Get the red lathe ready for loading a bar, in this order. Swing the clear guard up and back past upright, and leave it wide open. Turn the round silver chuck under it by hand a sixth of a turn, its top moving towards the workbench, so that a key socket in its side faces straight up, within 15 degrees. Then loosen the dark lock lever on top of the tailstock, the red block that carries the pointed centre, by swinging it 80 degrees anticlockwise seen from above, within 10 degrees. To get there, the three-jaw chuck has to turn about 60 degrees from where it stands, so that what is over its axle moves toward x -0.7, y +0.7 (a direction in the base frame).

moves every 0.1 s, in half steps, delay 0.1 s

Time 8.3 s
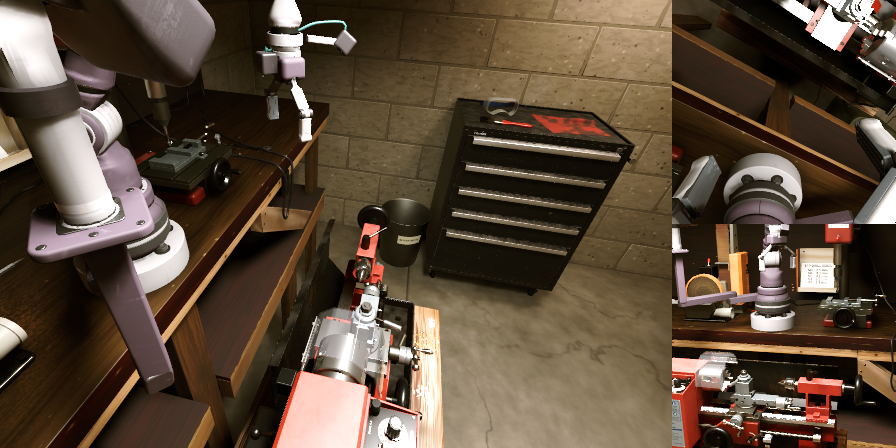C535 R484547376500600500554500416092e436502369

hold
R506512495495500498500
R517532485488498495500
R529554474479496490500
R539570466470496486460
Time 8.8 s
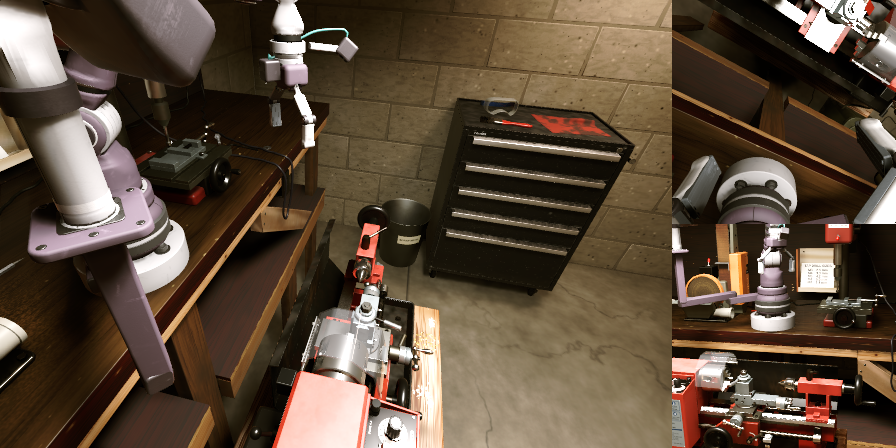C535 R485551375502600496555496416092e437503371

R543578465461496482460
R543576465456494480460
R539572466456494480460
R537568467456494480460
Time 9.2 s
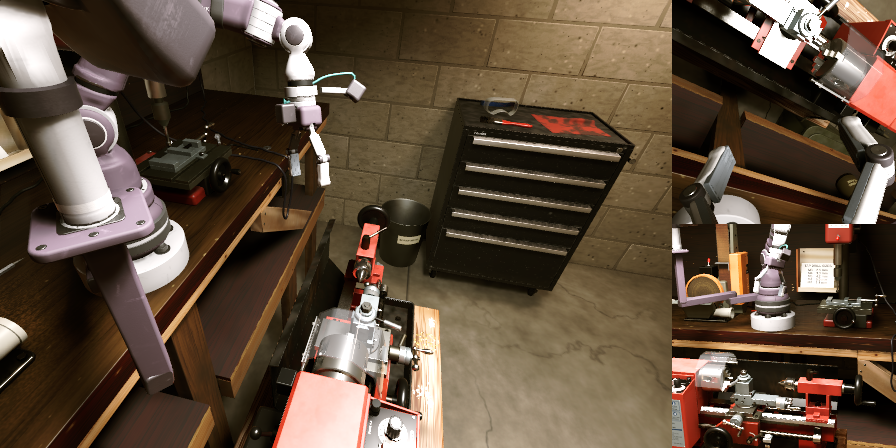C535 R493564369512596474555472422070e440506378

R535568468456494480460
R536566470456492480468
R536566470456492480500
R536568470458494479500
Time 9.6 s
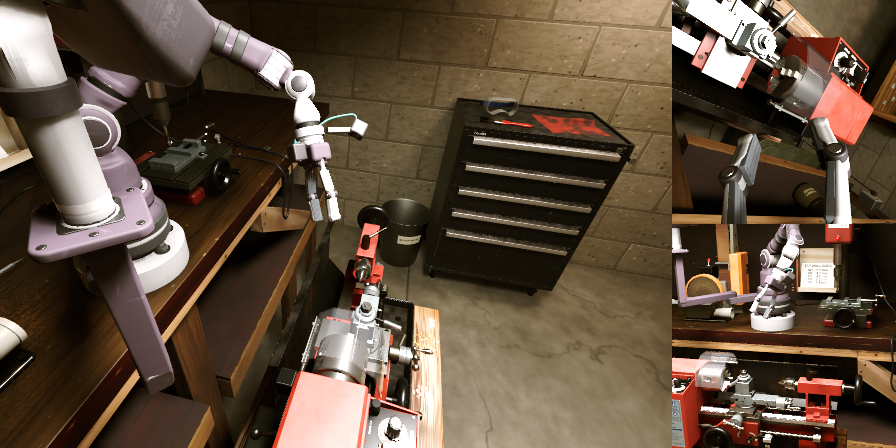C535 R499576363524583450553446435033e445513386

R537570467458494479500
R541574466459494481500
R543578457459494481500
R548584449459494481500
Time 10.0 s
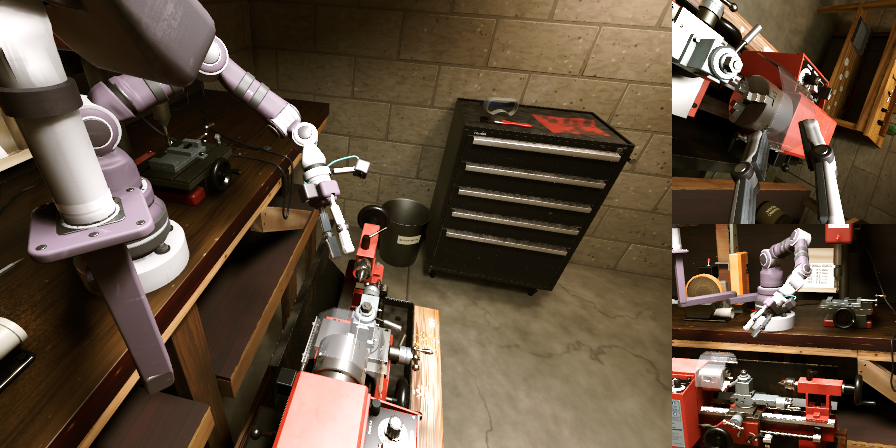C535 R506589357535564432548425454024e451527393

R543578449468494485500
R536566452482496491500
R523544466
R512524480
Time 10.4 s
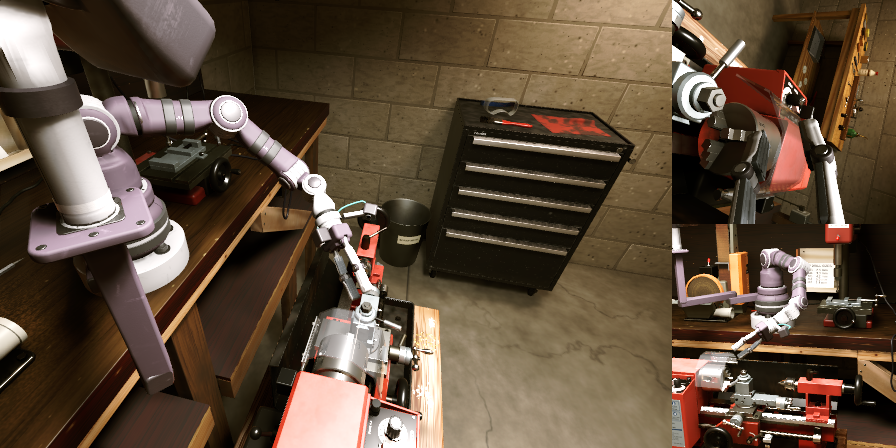C535 R513601348542548423542415470024e457549392

R504510494
hold
hold
R501502497
R506508486
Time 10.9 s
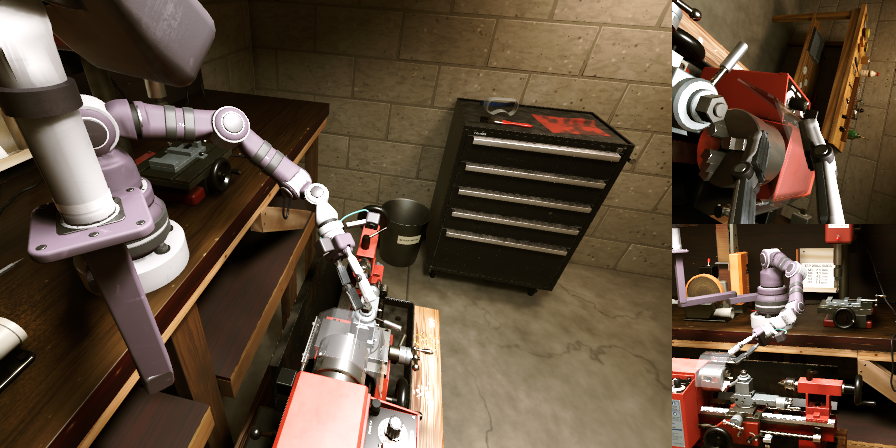C535 R514603347542548423542414470024e457553390

R513516473
R518522466
R520522465
R520510469499502498500
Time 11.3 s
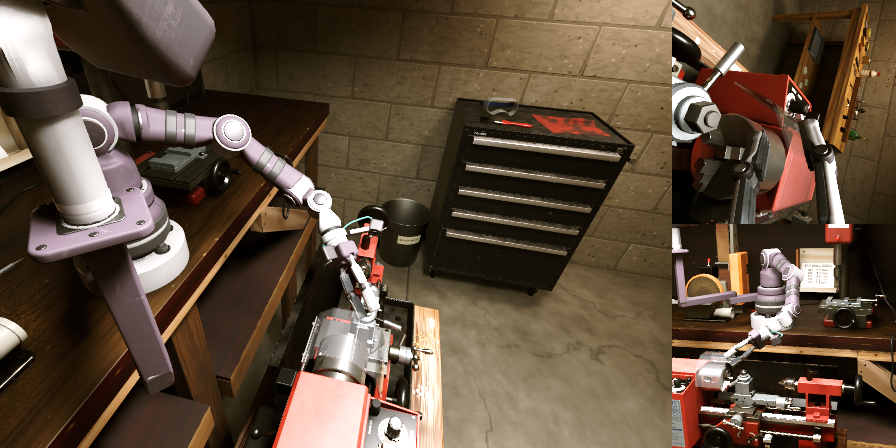C535 R516605343542548423542415470024e459556386

R518496477500504496500
R508482489500508491500
R496472497500514482500
R483462502500520473500
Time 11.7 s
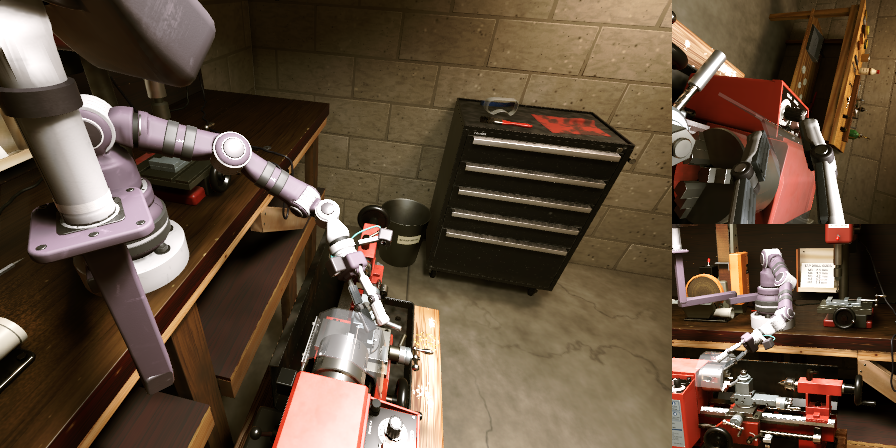C535 R519606338541547422540414469025e459560381

R475456504500526469500
R467456506499528467500
R462460506498530465500
R457466509498530465500
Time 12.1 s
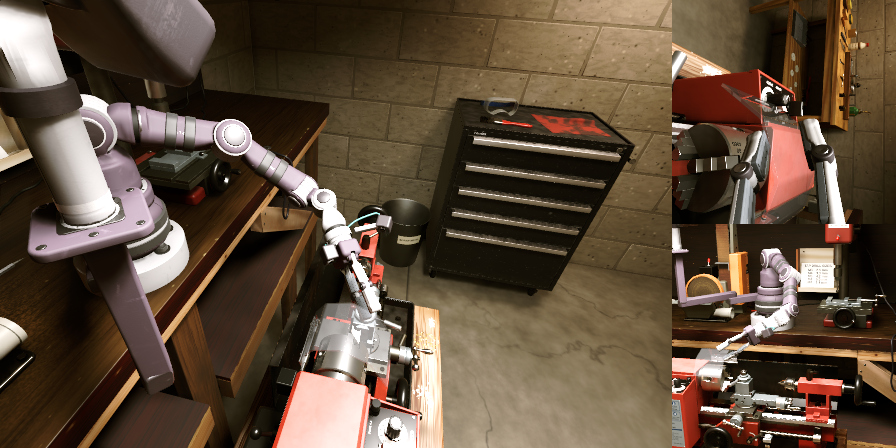C535 R515599339537541416520409464025e459556385

R453470509498530465500
R451476509498528465500
R451480509500528464500
R449486510501528466500
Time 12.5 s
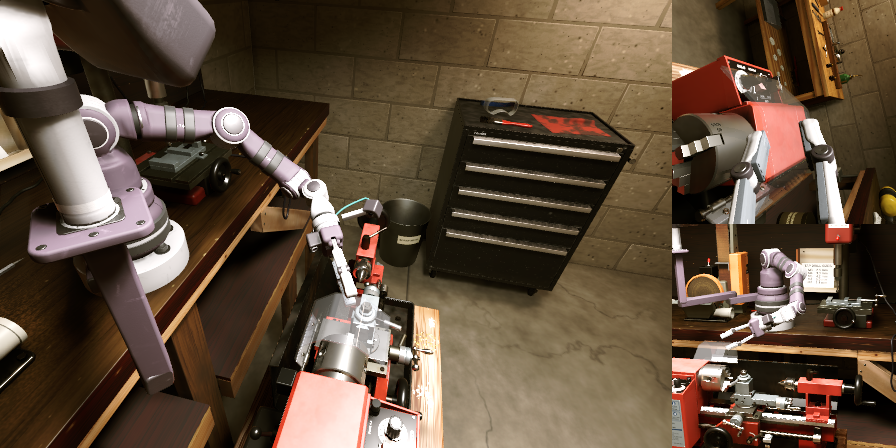C535 R507594341529532410493407464025e457553390

R447490511501530466500
R447498511501530468500
R447502511501530466500
R446508510503528467500
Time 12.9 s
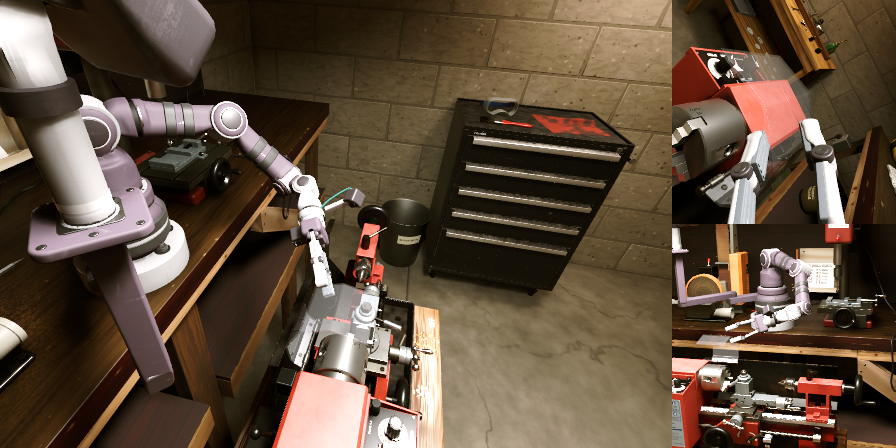C535 R498592343519528406468411467025e456552393

R448514509503528467500
R451520509505528466500
R454522510505526466500
R462524508505522470500
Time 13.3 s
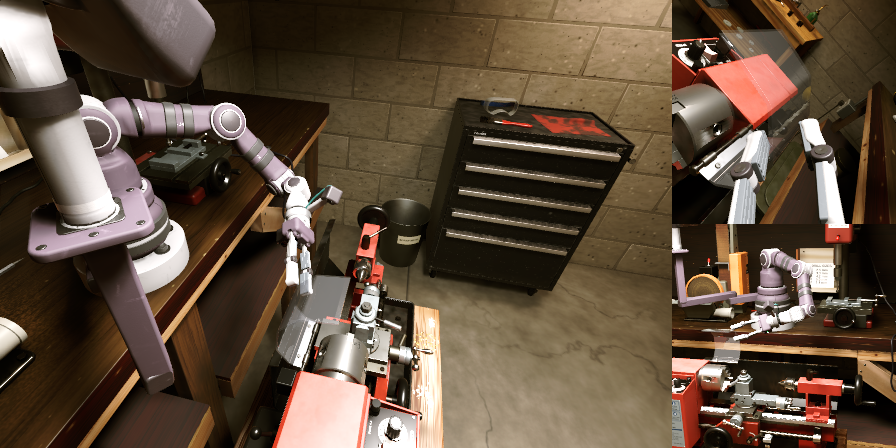C535 R489594344508526404445421473024e455553394

R469522505503520476500
R475520504503516480500
R479518504503514485500
R487514502
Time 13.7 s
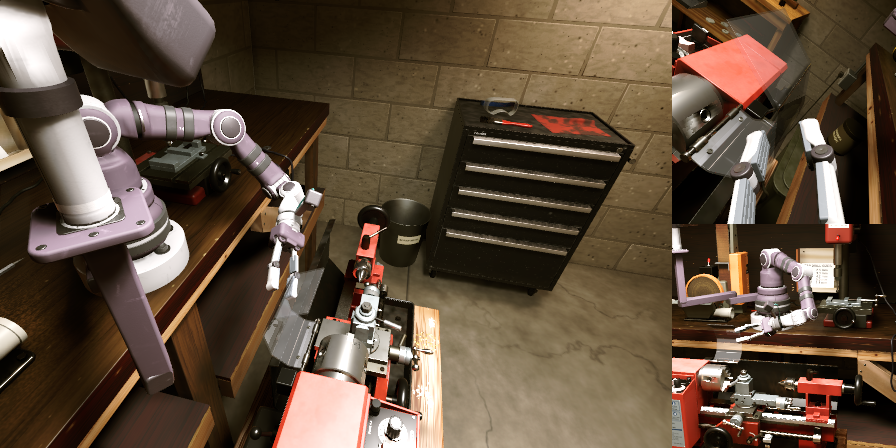C535 R483598346501528404429432480025e454555394

hold
R498502501
R500500500500500500500
hold
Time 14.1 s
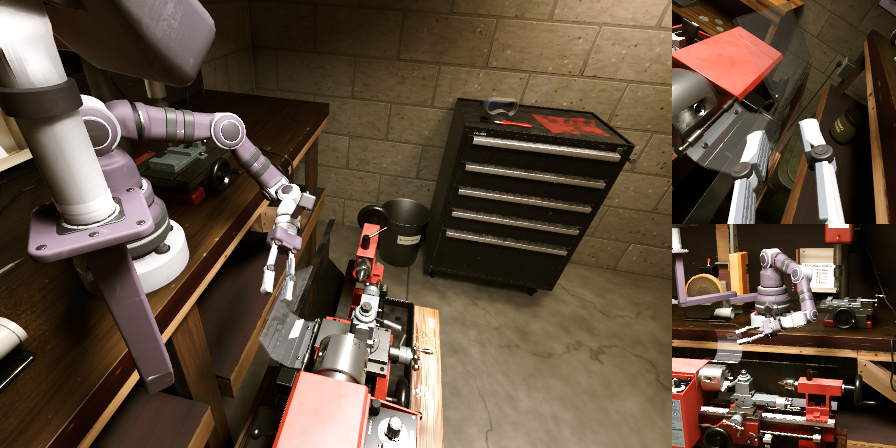C535 R481600346499529404426435482024e454556394

R499498503
R503494519e488502515
R512490537502500499500e480510522
R542490542508496498500
R570494531517492498500
R589504504526486498500
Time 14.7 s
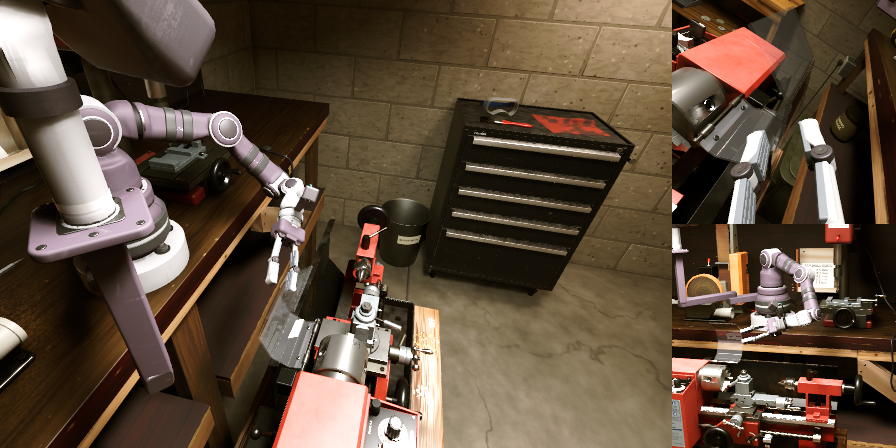C535 R484598351499530405426436480024e452557396

R595512476533482499476
R593520453537482497500
R584524441538480496500
R579532430538480494500
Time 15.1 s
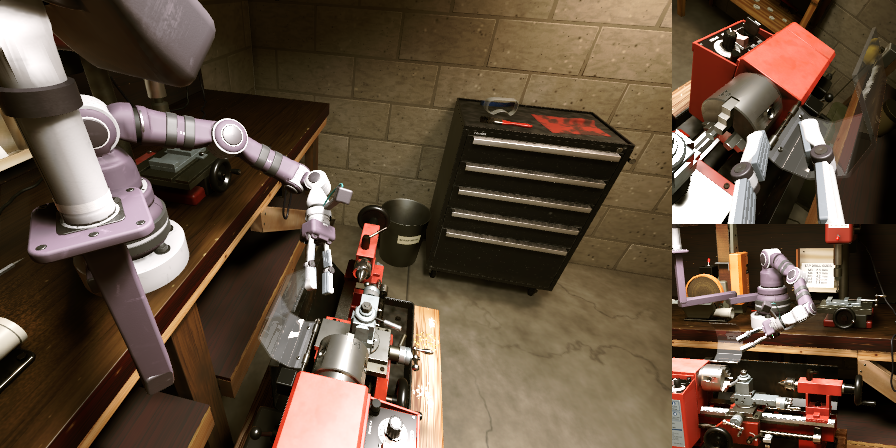C535 R499600349507547412428441463024e457558389

R571538423538482494500
R553542428529486494500
R532542439521490496500
R510540463
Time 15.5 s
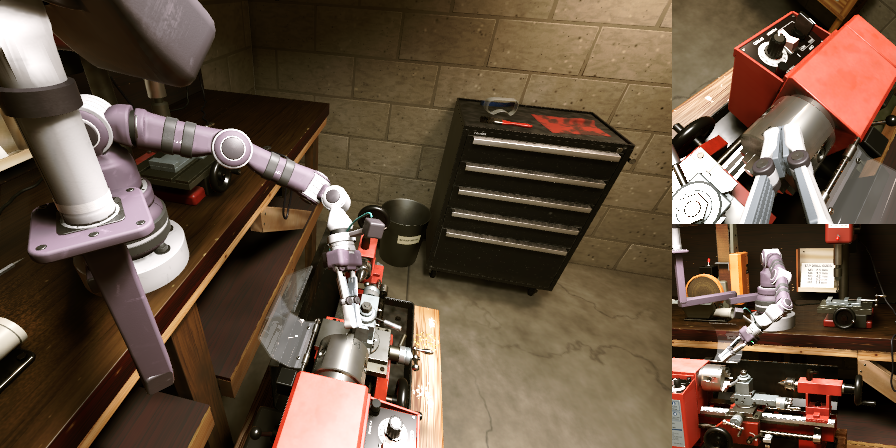C535 R512606336517564425431453444000e462557376

R494534483504498500500
R482518500501502502500
R478504505498506505500
R468502507498508510500
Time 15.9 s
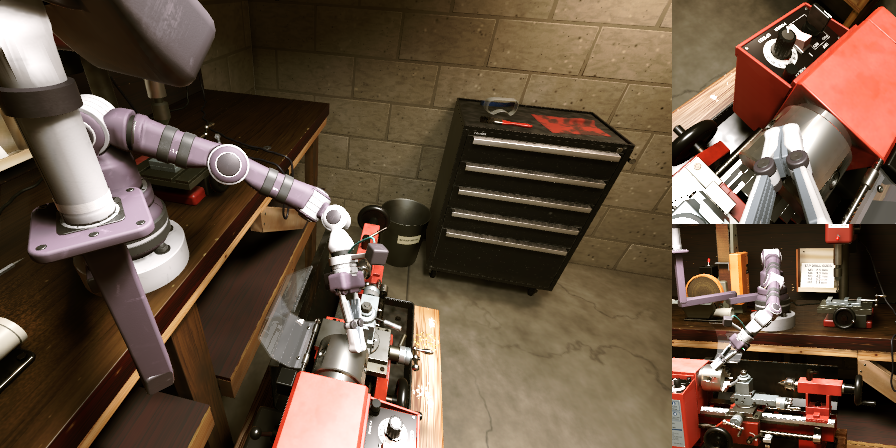C535 R512611331519567428432456441000e462560372

R463506508499510512500
R462512508500510513500
R463518508500512513500
R465522507502510513500
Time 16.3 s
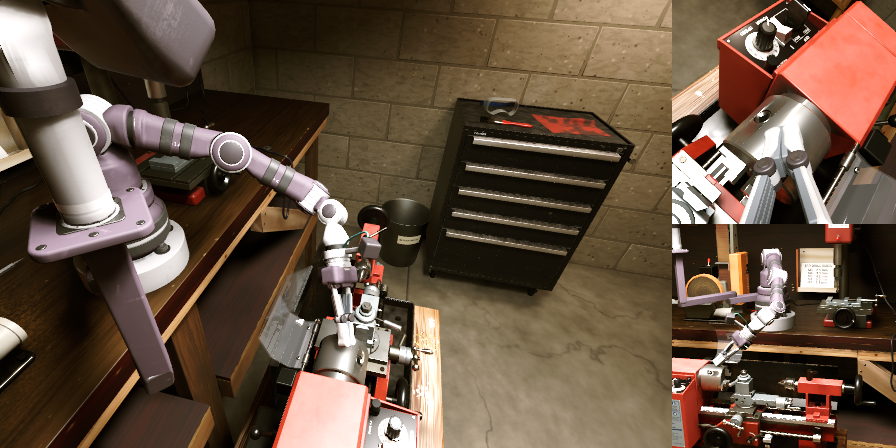C535 R508609333513566426431452446000e462556375

R471526506503508510500
R506500499501498497510
R516496496500496496505
R500500500500500500500
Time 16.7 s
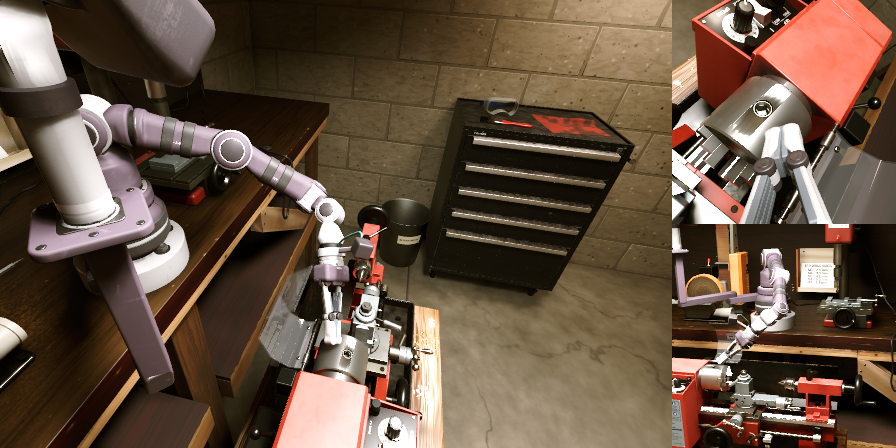C535 R504610334506565425431448449000e462556376

hold
hold
hold
R497502499
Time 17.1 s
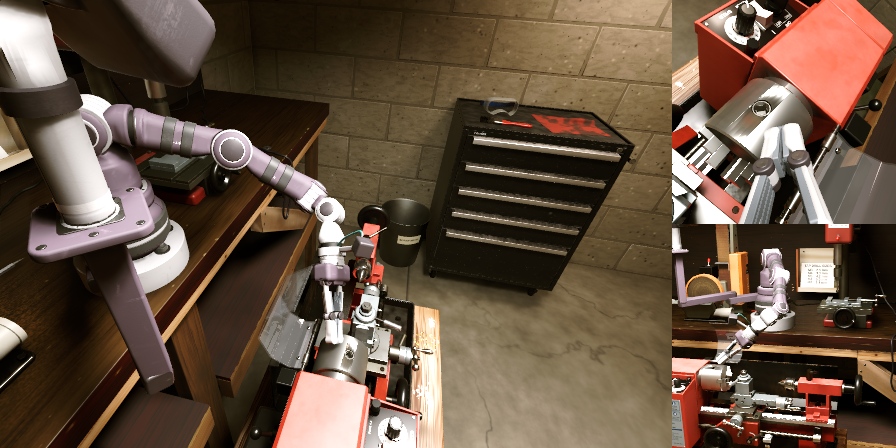C535 R504610334507565424431448449000e462556376

R497504499
R499508498
R499512498
R496514500502502504500
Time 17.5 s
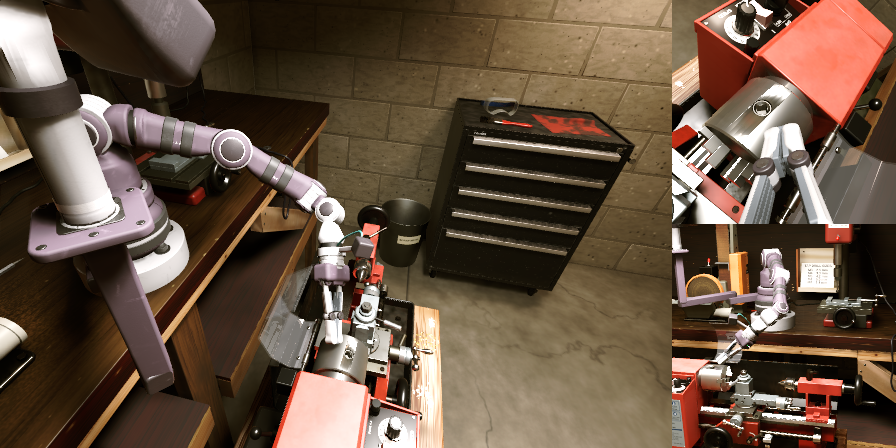C535 R504610334507565425431448449000e462556376

R491516500505504504500
R488518499505504504500
R490516498504502503500
hold
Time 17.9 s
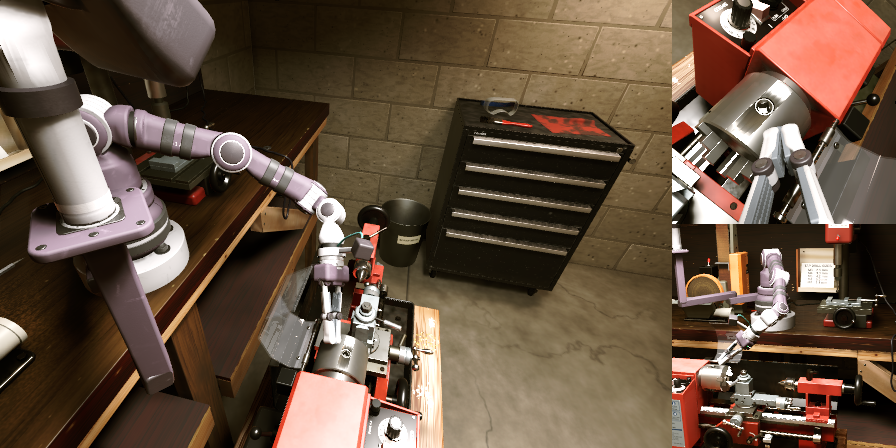C535 R503611334504566425431447450000e462557376

R496512497503500501500
hold
hold
hold
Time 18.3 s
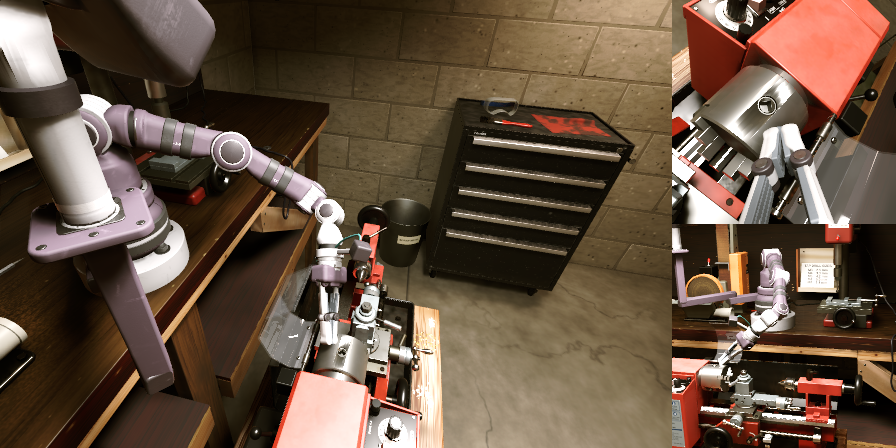C535 R502611334503567425432447450000e462557376

hold
R506506495
R509502495
R505490497501500497500
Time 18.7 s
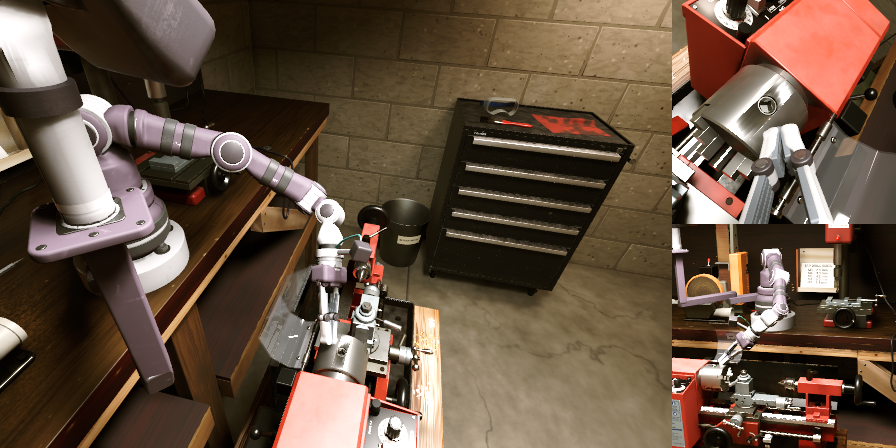C535 R502611334502567426432447450001e462557376

R500476504
R504460529508494494500
R513450561515488490500
R523456580522480486500
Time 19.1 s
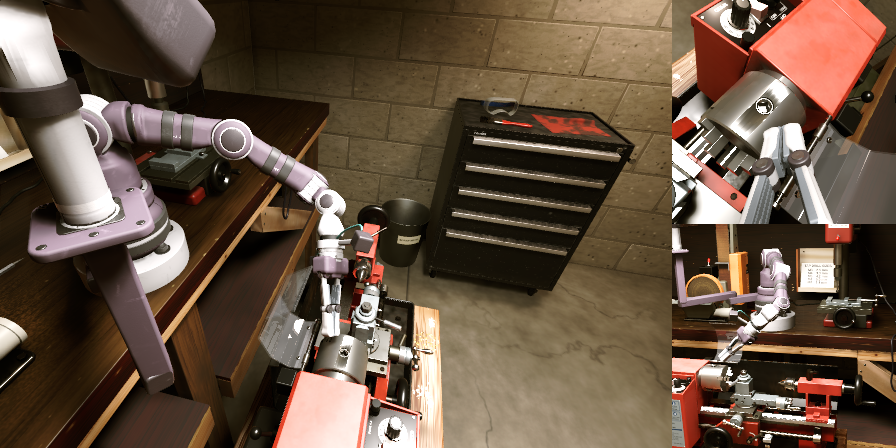C535 R503607337505569428431450447000e462552377

R530468586527476482500
R536482583528474481500
R537490580530474480500
R537496576531474482500
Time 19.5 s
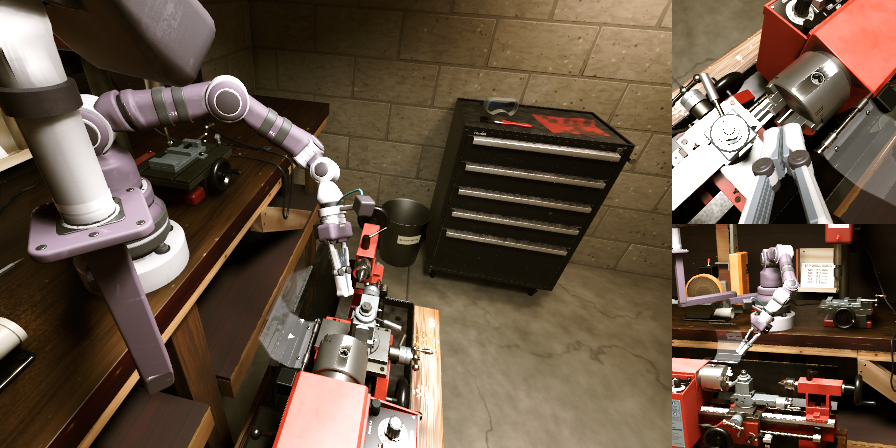C535 R508601352523578441436466431000e462538380

R537498571531474482500
R537502571531474482500
R536504569532474479500
R537508571532474479500
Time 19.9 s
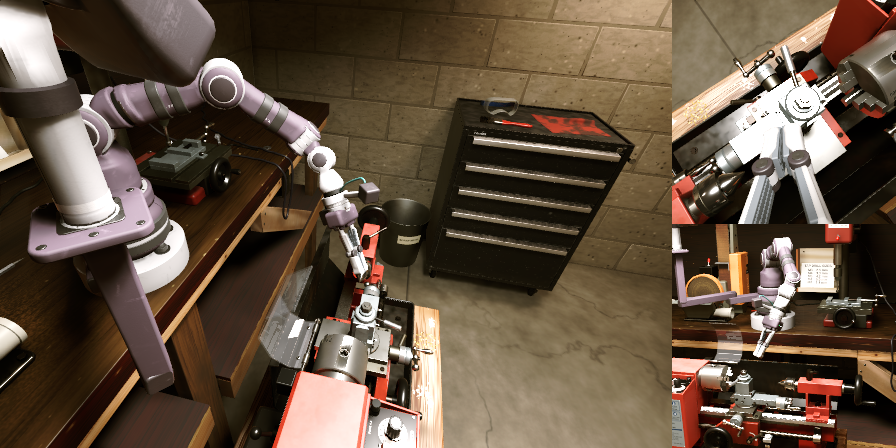C535 R515601365540583461445488417000e461533379

R539510572532474479500
R540514574530474480500
R542518577530474480500
R545526587529474483500
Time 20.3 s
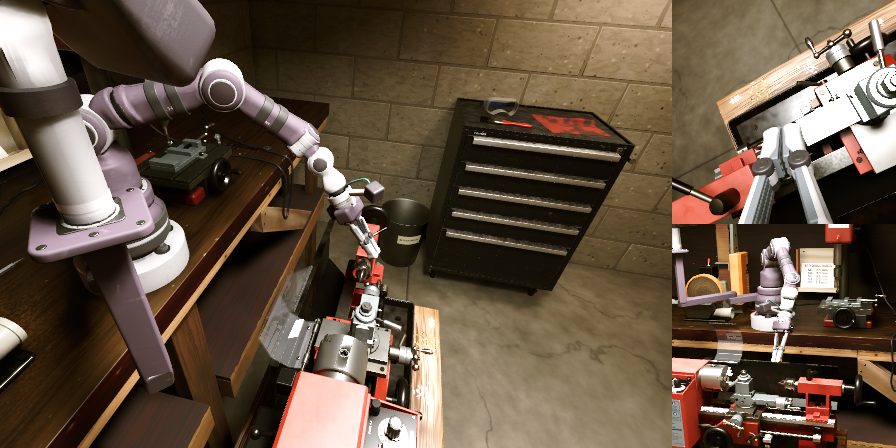C535 R522603378554582485459510409000e461533377

R545530592526478485500
R539530585517484489500
R527526569
R515516542
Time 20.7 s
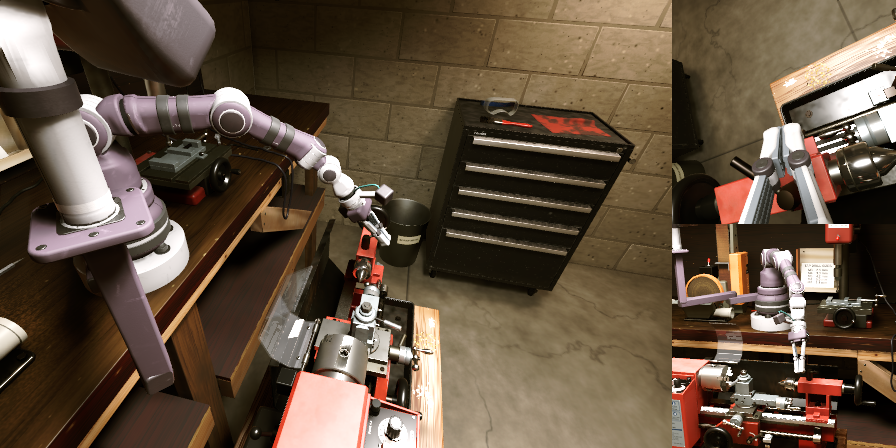C535 R529608393562578503471526408000e462543379

R506508520502500499500
hold
hold
hold
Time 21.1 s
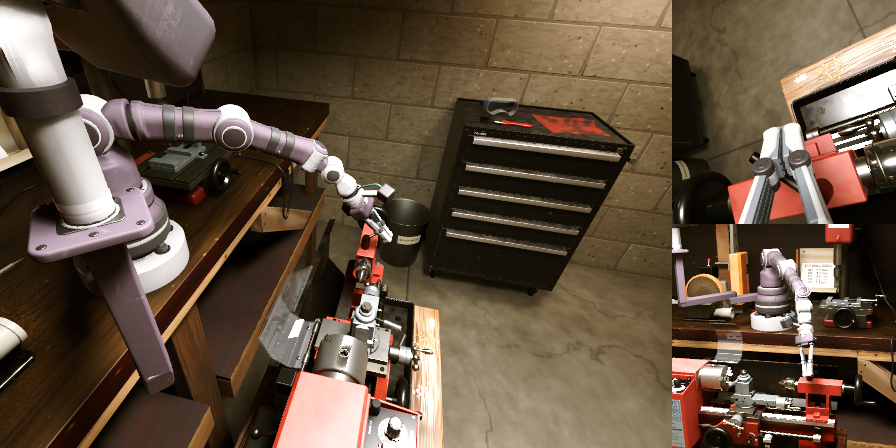C535 R531609397563578504472527408000e461550382

R500500509500498500500
R501500520502496499500
R498498526505494502500
R494498528507494505500
R488498533508492507500
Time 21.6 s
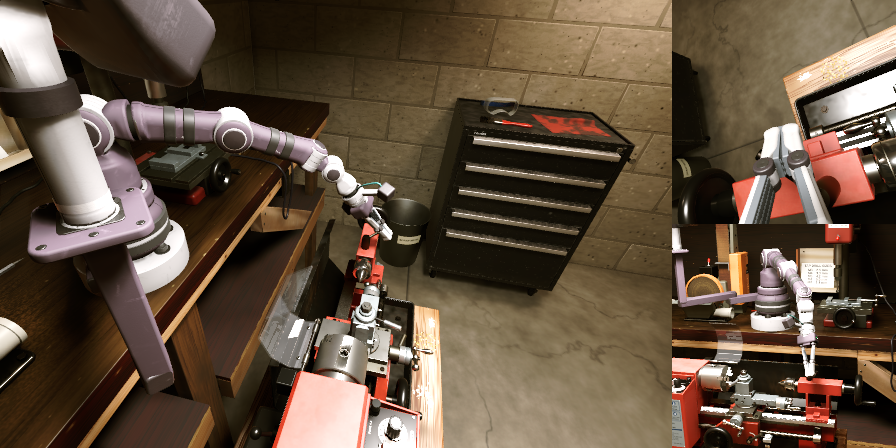C535 R531609399563578505473528408000e461551383

R483498533509492509500
R479498529508492512500
R474500524506492512500
R474500520503494514500
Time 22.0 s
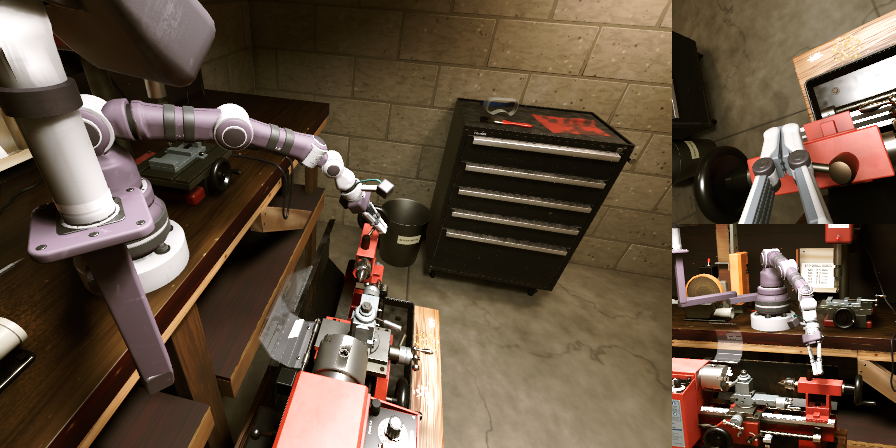C535 R528609404558580512476531408000e461550383

R476500515499496516500
R479498511497498517500
R481498507498498514500
R480498506498498510500
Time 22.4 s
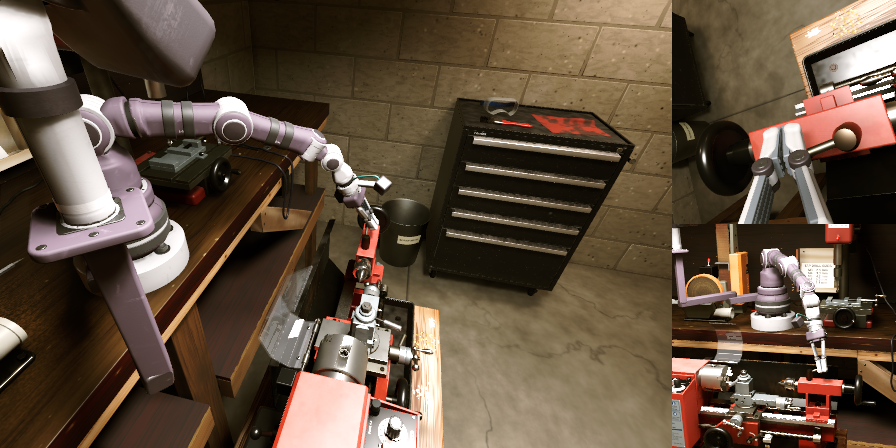C535 R524609407550585514476530408000e461548384

R481500503499498507500
R486500503498500505500
hold
hold
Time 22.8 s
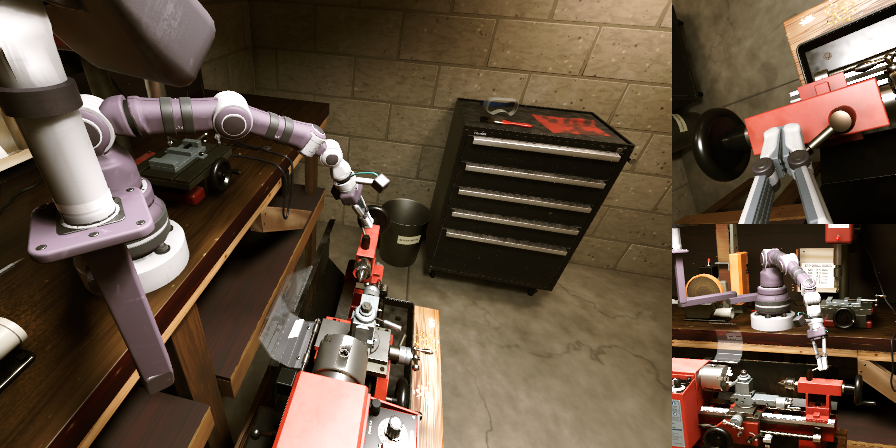C535 R522608407546588514475528407000e461545384

R494502501
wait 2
R488480499
R482456496501500502540
R463426490502500504540
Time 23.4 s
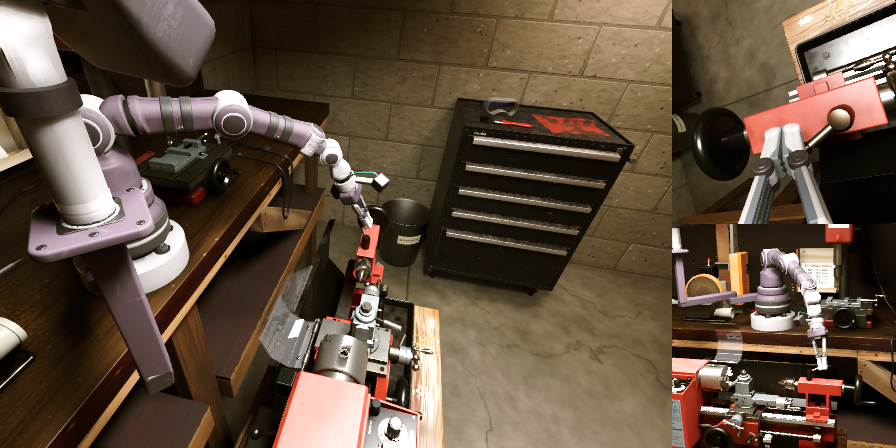C535 R521607407546588514475528407000e461545384

R452404482501502502540
R444394479498500501540
R443394477498500501540
R455410478498500501540
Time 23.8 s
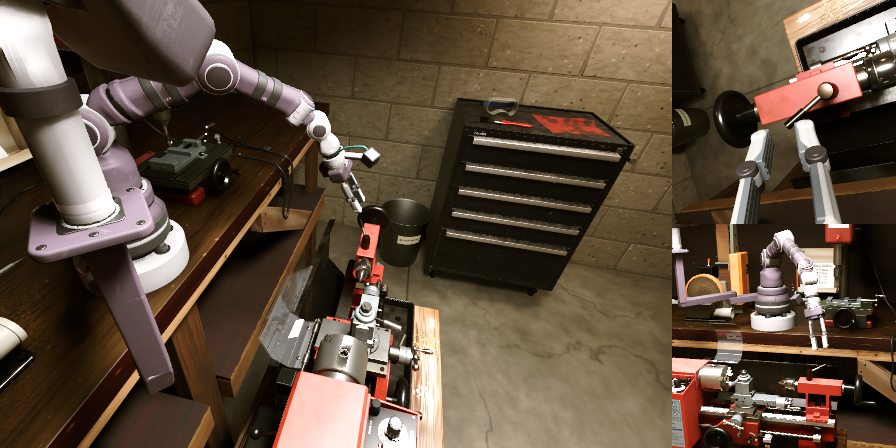C535 R514592405545588514475528407023e457525380

R467430483500502500540
R481460489500502500540
R493482495500500500540
R499496498500500500534
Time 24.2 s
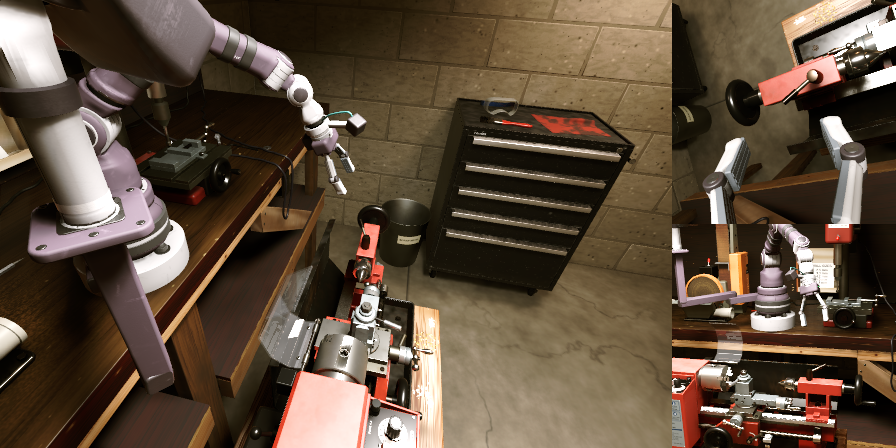C535 R507579402545588514475528407058e450513376

hold
hold
hold
hold
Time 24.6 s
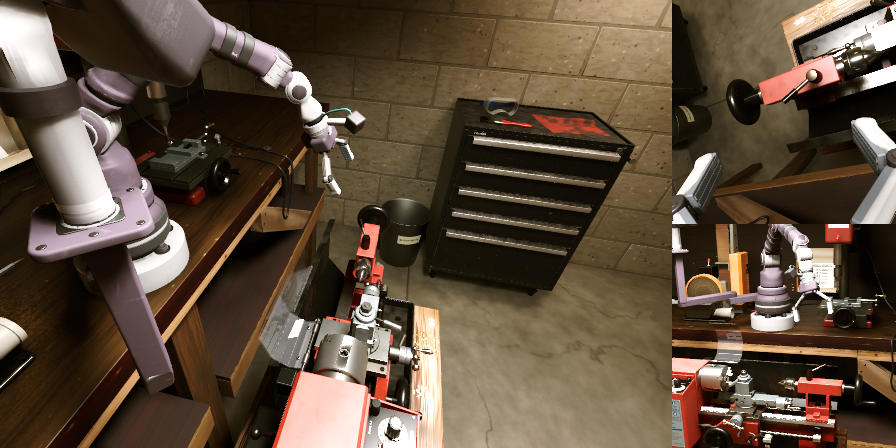C535 R507579402545588514475528407092e450513376

hold
hold
hold
hold
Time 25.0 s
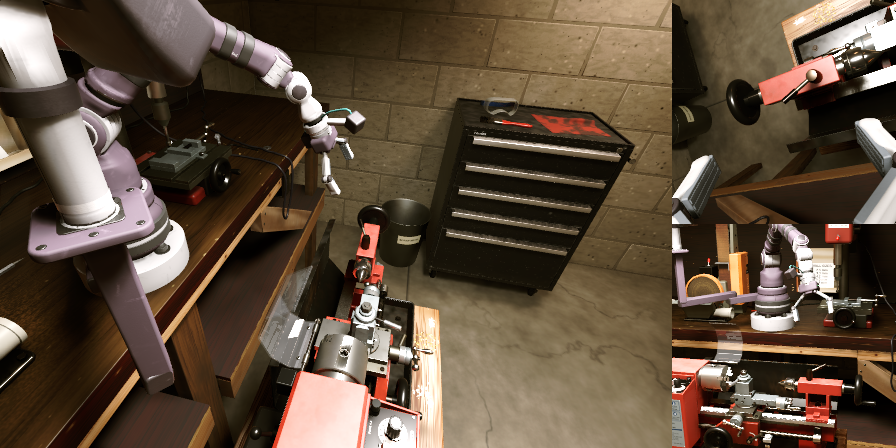C535 R507579402545588514475528407092e450513376

hold
hold
hold
hold
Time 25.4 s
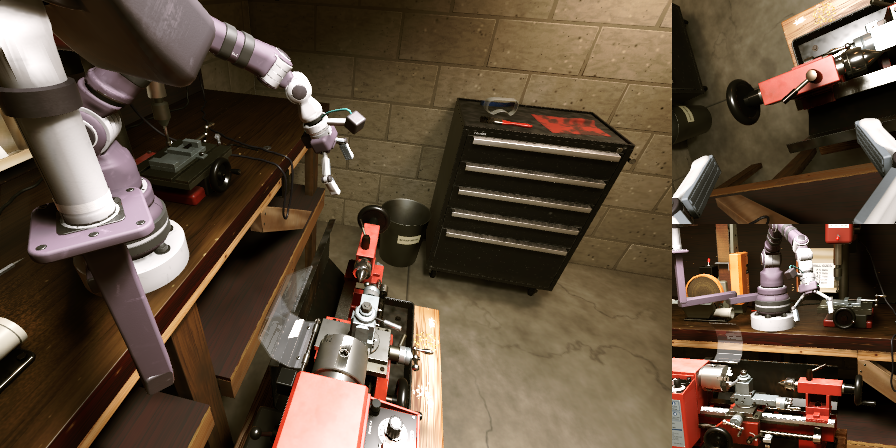C535 R507579402545588514475528407092e450513376

done
